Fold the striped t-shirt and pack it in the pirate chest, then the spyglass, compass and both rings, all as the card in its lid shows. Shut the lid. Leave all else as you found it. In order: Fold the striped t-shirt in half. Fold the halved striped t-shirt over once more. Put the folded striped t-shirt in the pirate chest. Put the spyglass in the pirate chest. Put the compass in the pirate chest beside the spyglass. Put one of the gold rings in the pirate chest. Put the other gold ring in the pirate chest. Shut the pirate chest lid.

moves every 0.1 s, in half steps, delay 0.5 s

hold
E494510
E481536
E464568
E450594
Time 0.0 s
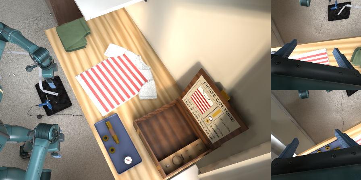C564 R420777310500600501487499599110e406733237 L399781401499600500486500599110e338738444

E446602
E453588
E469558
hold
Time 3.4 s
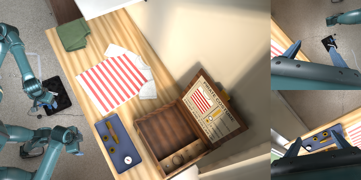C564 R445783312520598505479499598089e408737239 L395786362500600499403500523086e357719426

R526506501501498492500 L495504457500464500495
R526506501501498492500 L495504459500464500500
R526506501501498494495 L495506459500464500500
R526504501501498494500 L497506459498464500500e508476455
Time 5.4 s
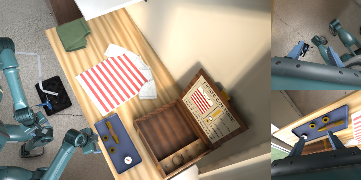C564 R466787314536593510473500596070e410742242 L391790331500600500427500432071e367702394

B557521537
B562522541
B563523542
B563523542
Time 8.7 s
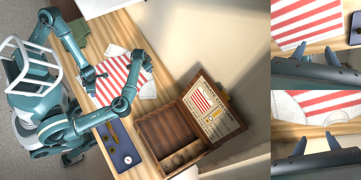C564 R531796432530593522441500581058e494748347 L452798389500600500513500401058e412699435

R513554509 L517548482500470500500e537534486
R508540506 L511536488498480499500e528528494
R505520503 L506518494499490497500e514516499
L502506496
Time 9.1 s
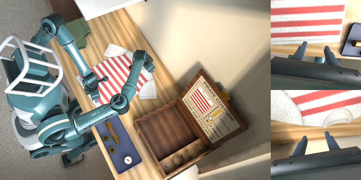C564 R535804436530593522440500580053e492753353 L455806383500600500539500408053e417701425

L500500500500500500500
hold
hold
hold
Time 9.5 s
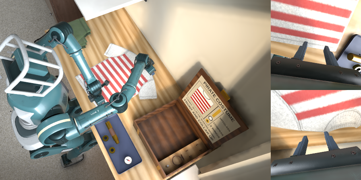C564 R537815438530593522440500580050e491759357 L458816379500600500558500419050e425708420

R498502499 L501502498
R498506499 L501506498e508508506
R499510497 L500510500e511512510
R499514497 L500512500e511514508
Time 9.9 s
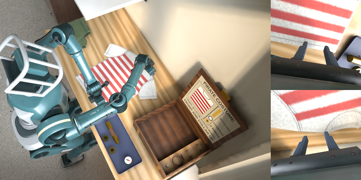C564 R538816438530593522440500580050e491760357 L459817379500600500560500420050e426708421

R499514497 L501514498e511514506
R499514497 L501514498e511514506
R499514497 L500514500e512514507
R498514499 L500514500e512514507
R498512499 L501512498e510514507
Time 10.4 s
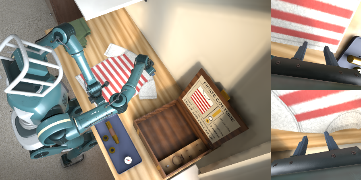C564 R538817438530593522440500580050e491760357 L459818379500600500559500420050e427710422

R500508500 L500508500e508512506
R500504500 L500506500
R500502500
hold
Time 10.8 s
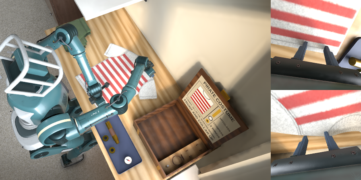C564 R537820437530593523440500580050e491761356 L459821379500600500559500420050e429713423

hold
R500502500500500500492 L500504500500500500492
R500504500500500500490 L500504500500500500490e504508509
hold
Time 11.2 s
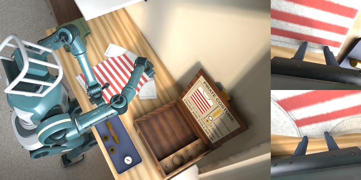C564 R537821437530593523440500580050e491762356 L459822379500600500559500420050e431715425

hold
hold
hold
hold
